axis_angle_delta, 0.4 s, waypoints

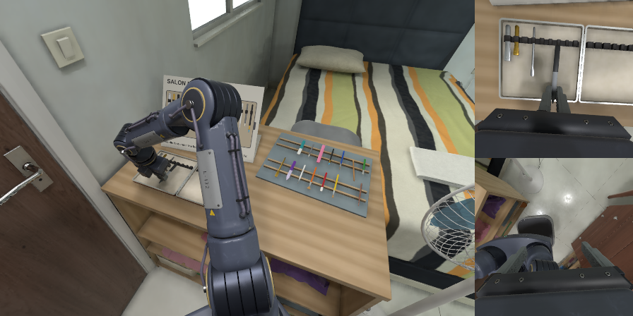R 240 -259 322, 0 0 -100, 0 -100 0, 110. L -43 665 55, 19 18 -97, 70 -71 0, 9. Base. Head 67 44. Camera 2 77 660, 28 66 -70, 92 -39 0

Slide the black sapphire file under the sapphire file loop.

right position: 0.0 0.0 0.0
left position: -4.8 5.2 -1.4; rotation: 0.64 -0.10 0.76 0.3; gripper: 0.0
base: 0.0 0.0 0.0
